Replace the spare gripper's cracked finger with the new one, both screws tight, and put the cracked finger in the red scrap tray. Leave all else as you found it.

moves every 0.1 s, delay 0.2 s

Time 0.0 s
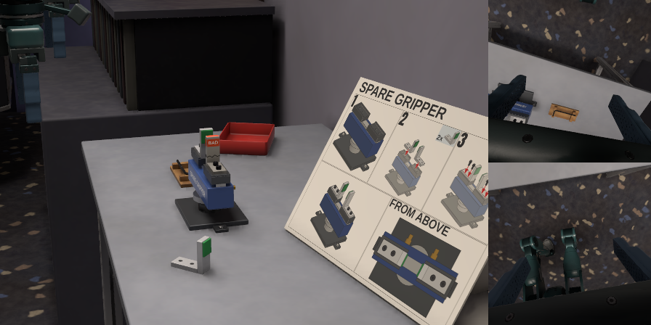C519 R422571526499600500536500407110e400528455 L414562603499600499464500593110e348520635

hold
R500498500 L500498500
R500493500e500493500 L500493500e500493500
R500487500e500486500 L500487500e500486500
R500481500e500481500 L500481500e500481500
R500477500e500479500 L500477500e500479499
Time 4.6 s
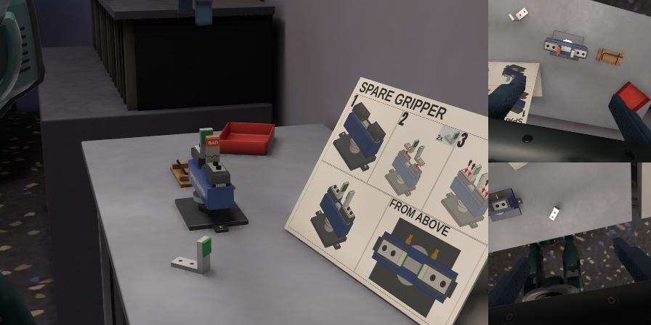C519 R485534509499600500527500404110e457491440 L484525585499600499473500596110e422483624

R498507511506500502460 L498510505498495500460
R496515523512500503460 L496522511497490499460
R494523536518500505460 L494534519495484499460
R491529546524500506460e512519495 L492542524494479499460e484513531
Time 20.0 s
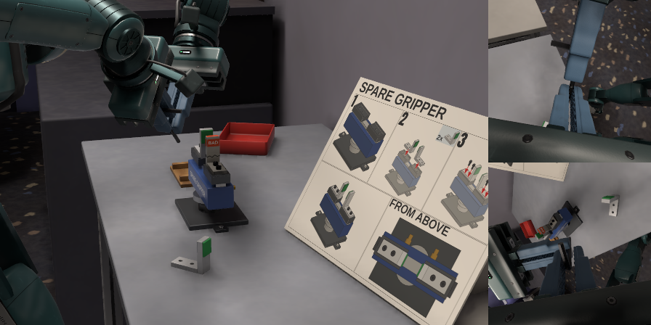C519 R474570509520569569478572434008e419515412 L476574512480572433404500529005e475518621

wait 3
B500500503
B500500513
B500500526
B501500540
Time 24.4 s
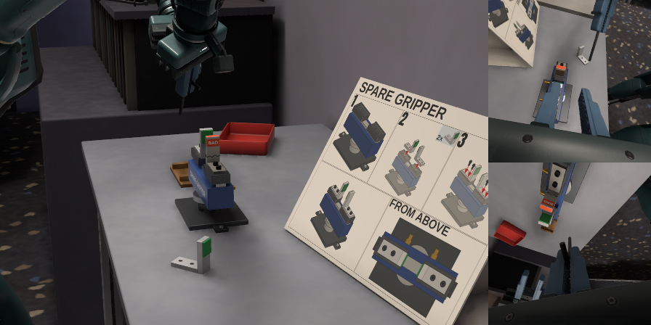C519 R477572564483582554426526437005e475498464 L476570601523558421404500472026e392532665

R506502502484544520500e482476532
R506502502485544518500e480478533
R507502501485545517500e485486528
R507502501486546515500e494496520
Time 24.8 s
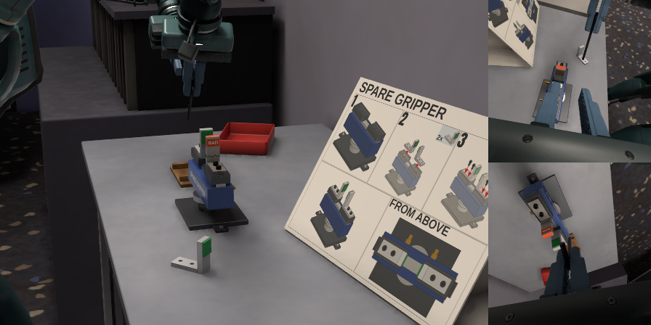C519 R480573564487590542401488496005e468486477 L476571601523558422404500472026e392532665

R507503501486547513500e500502515
R507503501487548512500e503504513
R507502502488548511500e504505512
R507502502488548509500e504507512
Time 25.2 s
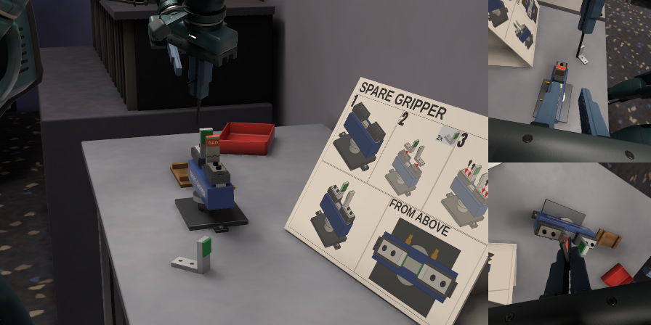C519 R483574565492596528428475565005e464483487 L476570601523558422404500472026e392532665

R507502501488549507500e505509512
R507502501489550505500e506509511
R506502501489550504500e504507513
R505503500490550502500e501506516
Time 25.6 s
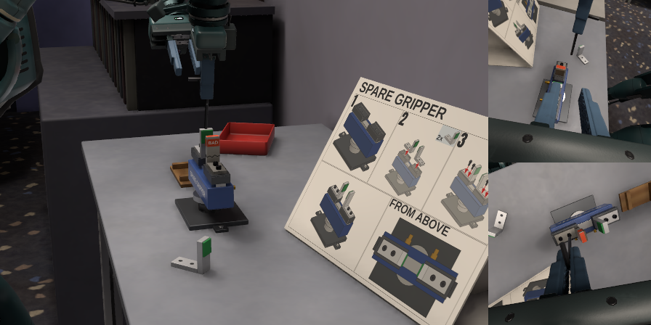C519 R486575566496599515495485599005e466486493 L476571601523558422404500472026e392532665

R505507501491544500500e501507515
R505514501494533500500e505511513
R505518501497520500500e507512510
R503518501e509513504
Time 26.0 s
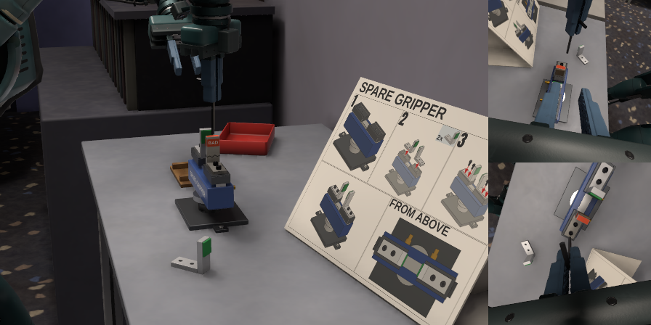C519 R488577566499600503555498583005e468490499 L476571601523558422404500472026e392532665

R501514501500502499500e509511500
R500507500
R500501499500500500500
hold
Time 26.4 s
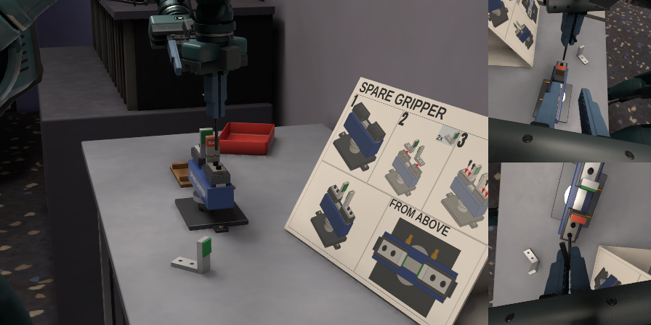C519 R489584566500600500569500572005e471495501 L476570601523558422404500472026e392532665

R500500500
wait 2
R501506498
R503511496500501500500
R502511497
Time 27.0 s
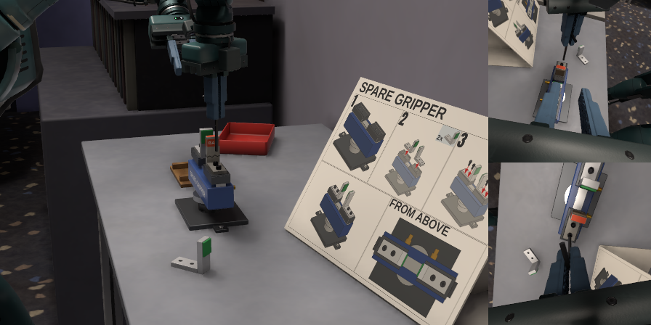C519 R489584566500600500569500572005e471495501 L476570601523558422404500472026e392532665

R501507500
R500503500
hold
hold
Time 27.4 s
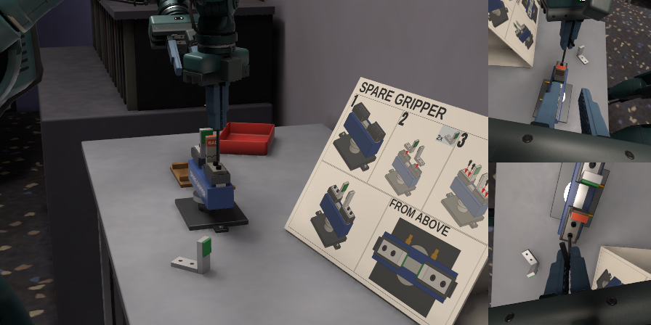C519 R490589565500600500570500571005e473497501 L476570601523558422404500472026e392532665

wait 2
R501501500
R501503500
R500505500
hold
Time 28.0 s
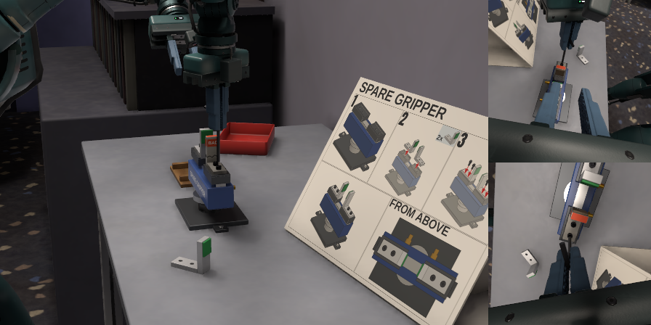C519 R490589565500600500570500571005e473497501 L476570601523558422404500472026e392532665

R500501500
hold
hold
R500500500500477500500
R500501500499453500500
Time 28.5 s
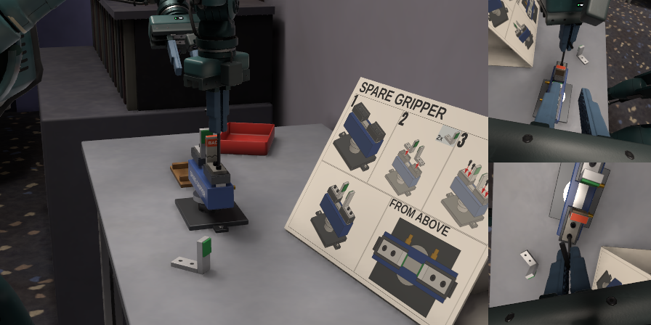C519 R490590565500600500570500571005e473498502 L476570601523558422404500472026e392532665

R500501499499446500500
R500500499500445500500
R500499500500444500500
R500500500500445500500
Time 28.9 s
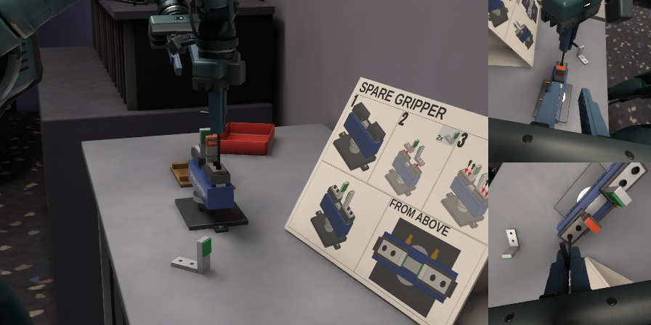C519 R490590565500600499521501598005e476502499 L476570601523558422404500472026e392532665

R501500499500445500500
R500500499500445500500e505509494
R500500500500445500500
R500500500500445500500
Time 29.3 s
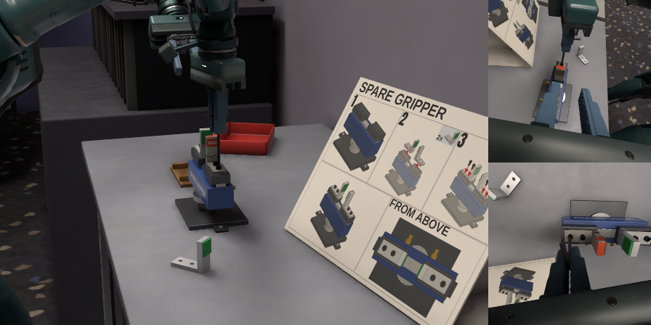C519 R490590565500600500440500580005e480508495 L476570601523558422404500472026e392532665

R501500499500445500500
R501500499499445500500
R501500500499444500500
R501500501500444500500e503507498
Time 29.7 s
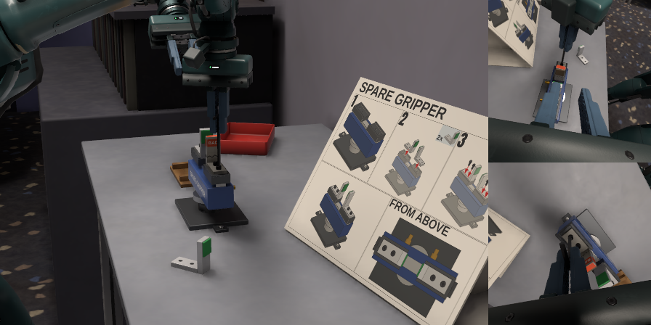C519 R490590565500600500400500508005e483513493 L476570601523558422404500472026e392532665

R500500500500445500500
R500500500500445500500
R501500500500445500500
R501500501500445500500
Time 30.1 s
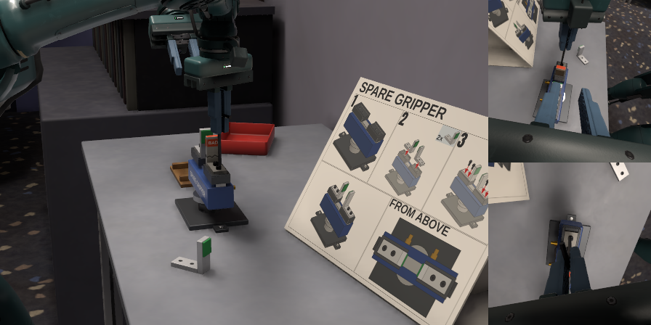C519 R490590565500600500428500430005e484517492 L476570601523558422404500472026e392531665

R500500501499444500500
R500500500499445500500e501505500
R499500500500444500500
R499500501500445500500
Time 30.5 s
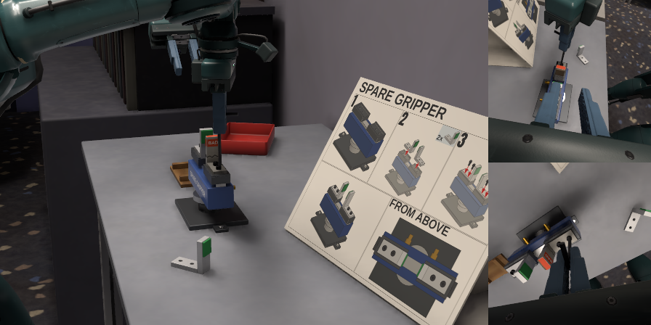C519 R491590565500600500505500400005e486521491 L476570601523558422404500472026e392532665

R500500501500445500500
R500500500499448500500
R500500500500468499500
hold
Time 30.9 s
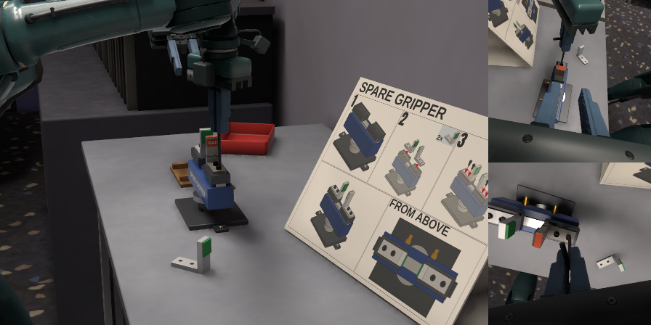C519 R490590565499600500578501438005e487524490 L476570601523558422404500472026e392532665

R500500500500499500500
hold
R500499500500501500500
R500497500500506500500e499495500
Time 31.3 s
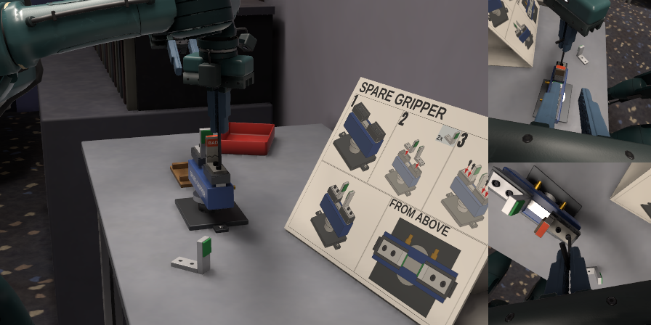C519 R490590565500600500593500462005e487525490 L476570601523558422404500472026e392532665

R500494499500514500500
R500495499500532500500
R500498499500550500500
R500500499501557500500e498491500
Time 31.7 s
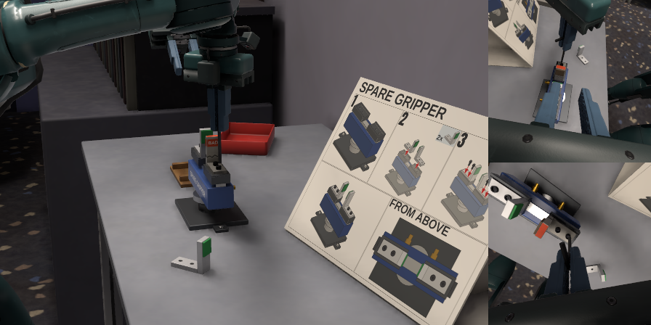C519 R490589565500600500588500453005e486524490 L476570601523558422404500472026e392532665

R500499499501558500500
R500499499501558500500
R499500500501558501500e497490502
R499500500500559501500
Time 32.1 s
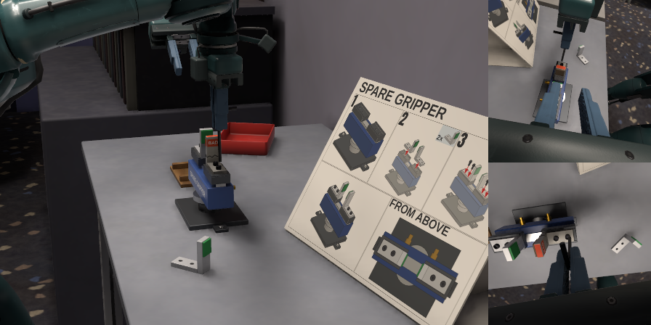C519 R491588565500600500525500403005e486520490 L476570601523558422404500472026e392532665

R499499500500557500500
R499499500500558500500
R499500500501558500500
R499499501501559500500e495488503
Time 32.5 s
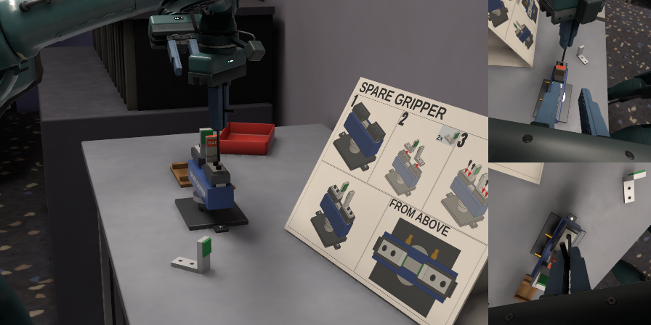C519 R490588565500600500450500413005e484516491 L476570601523558422404500472026e392532665

R499499501500558500500
R499499501500558500500
R499500501500558500500
R500500501500559500500e493486506
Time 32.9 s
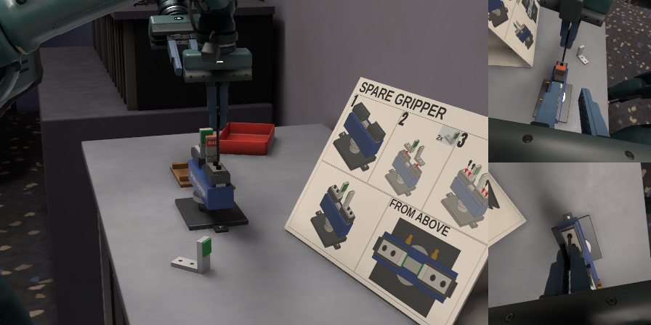C519 R490588565500600500400500495005e482512492 L476571601523558422404500472026e392532665

R500500501501559500500
R500499501500558500500
R501499501500557500500
R501499502500558500500e490486509
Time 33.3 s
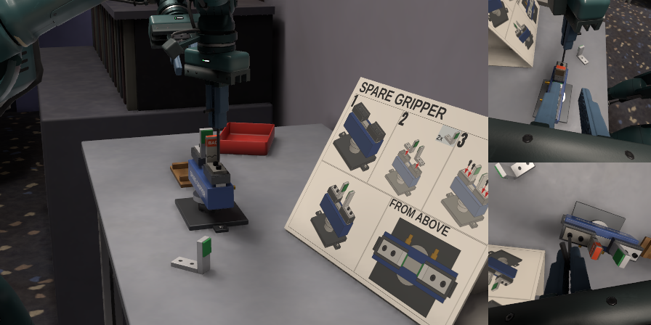C519 R490588565500600500434500576005e480506495 L476570601523558422404500472026e392532665

R501500501500559500500
R501500501500558500500
R501499501501557500500
R501499500501551500500e493492505
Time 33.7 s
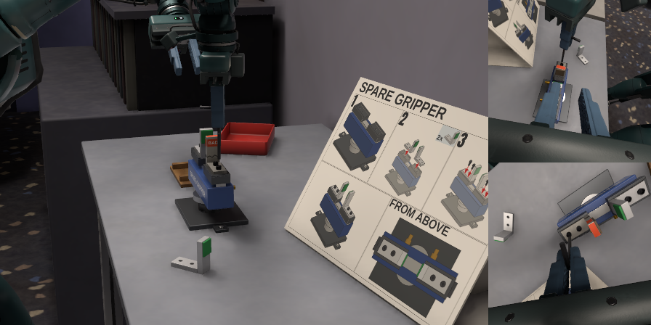C519 R490588566500600499517500599005e476501499 L476570601523558422404500472026e392532665

R500500500500542500500
R500503500500524500500e499500502
R500503500
R500502499500501501500
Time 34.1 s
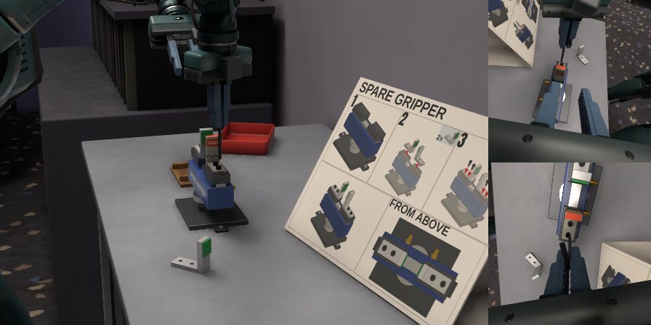C519 R491588566500600500577500564005e472497502 L476571601523558422404500472026e392532665

hold
hold
R500503500
R500506500
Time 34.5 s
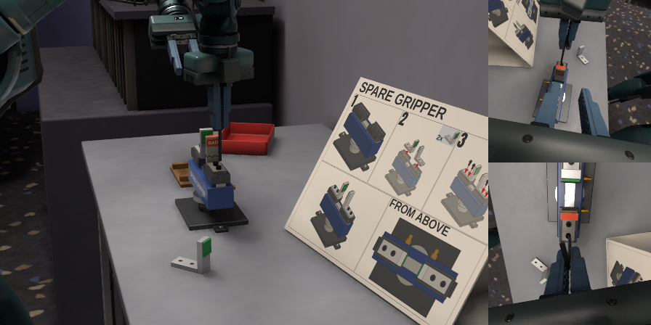C519 R491589566500600500585500552005e473498501 L476570601523558422404500472026e392532665

hold
hold
R500500500
hold
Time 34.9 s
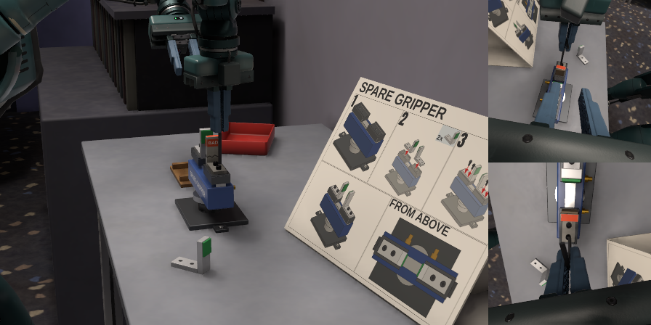C519 R491590566499600500585500553005e473498502 L476570601523558422404500472026e392532665

R500500500500496500500
R499500500500475500500
R499500500500454500500
R499501500500444499500
R499501500500442499500
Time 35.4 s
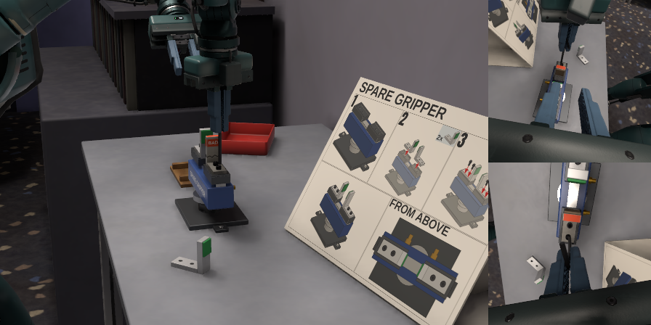C519 R490590566499600500575500566005e474500501 L476570601523558422404500472026e392532665

R499500500499442500500
R500499499499443500500
R500500499500443500500e507510493
R500501499500442500500
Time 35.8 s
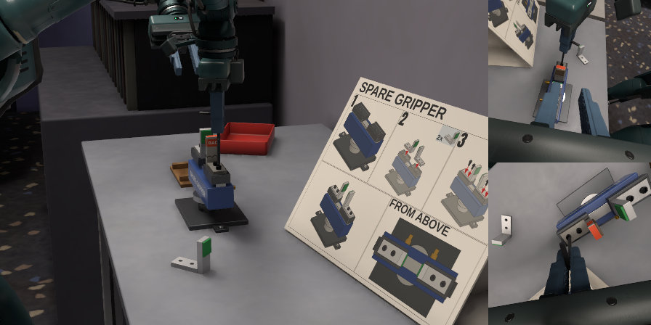C519 R490590566500600500497500600005e479506497 L476570601523558422404500472026e392532665

R500500499500442500500
R500500499500442500500
R500500499500442500500
R500500499500442500500e504509496
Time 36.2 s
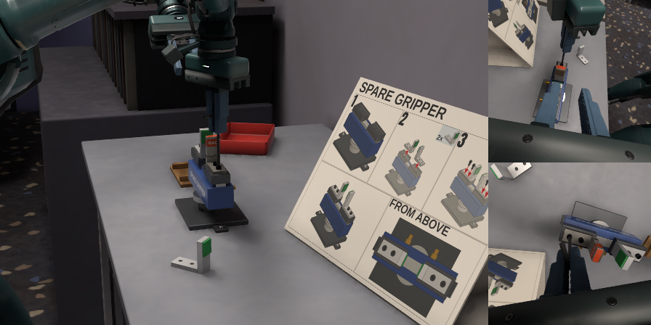C519 R490590565500600500421500561005e482511494 L476570601523558422404500472026e392532665

R501500499499442500500
R501500499499442500500
R501500500500443500500
R501500500500443500500
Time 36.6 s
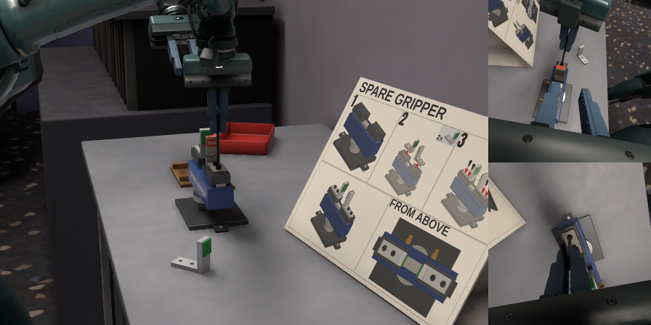C519 R490590565500600500403500476005e484515492 L476570601523558422404500472026e392532665

R501500500500442500500e502507499
R501500500499442500500
R501500501499442500500
R501500501500442500500
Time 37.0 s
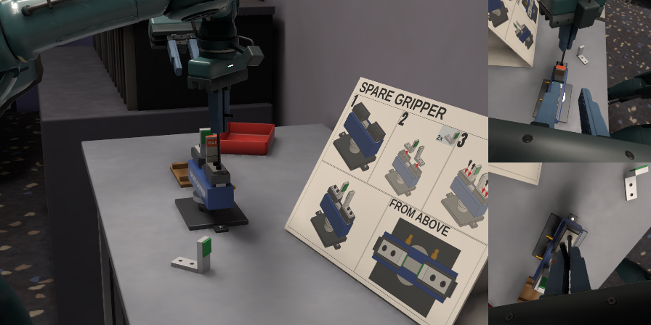C519 R490590565500600500456500410005e485520491 L476570601523558422404500472026e392532665

R500501501500442500500
R500500501500441500500e501504501
R500500501499441500500
R500500502500447500500
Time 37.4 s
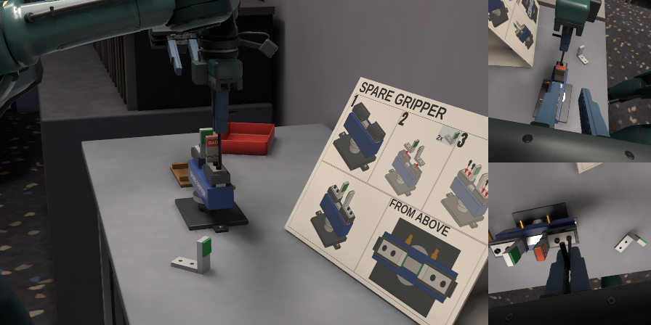C519 R491590565500600500542500409005e486524491 L476570601523558422404500472026e392532665

R500500501500467500500
R500500500
R499500500500498500500
hold
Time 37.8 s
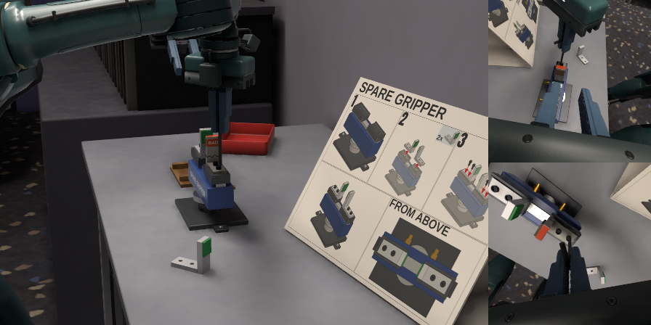C519 R491590566499600500592501461005e487526491 L476570601523558422404500472026e392532665

R500500500
R500499500500501500500
R500496500500506500500
R500494500500514500500
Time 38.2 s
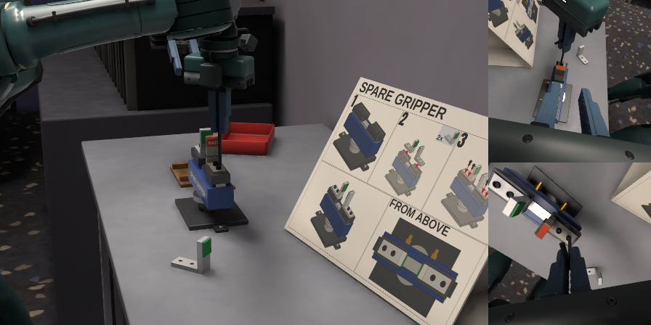C519 R491590566499600500593501462005e487526491 L476570601523558422404500472026e392532665

R500495499500532500500
R501498499500550500500
R501499499500557500500e498491500
R500499499500557500500
